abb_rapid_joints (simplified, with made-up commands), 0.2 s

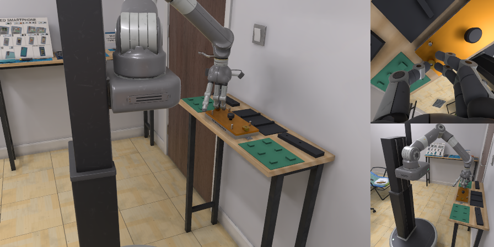R joints -77 62 -50 103 49 58 106, 477 341 910, 0 0 -100, -60 -80 0, 8, tips 0 -17 176, 30 15 178, 0 15 178, -30 124 157. Torso joints 885. Base. Camera -132 -935 1427, 31 86 -40, 95 -32 3
MoveAbsJ [-77.3,62.0,-50.5,103.2,48.7,57.5,106.0], v10, fine, tool0;
g_MoveTo 8.5;
Set_thumb [0.0,-16.8,175.6];
Set_index [30.3,15.0,178.5];
Set_middle [0.0,14.9,178.2];
Set_ring [-30.3,124.3,157.1];
Set_torso [885.4];
Set_base [0.0,0.0,0.0];

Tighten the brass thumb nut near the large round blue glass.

MoveAbsJ [-77.8,62.0,-51.2,103.3,48.8,58.2,108.4], v20, fine, tool0;
g_MoveTo 8.8;
Set_thumb [0.0,-17.1,176.0];
Set_index [30.3,14.9,178.5];
Set_middle [0.0,15.8,179.1];
Set_ring [-30.3,123.9,157.5];
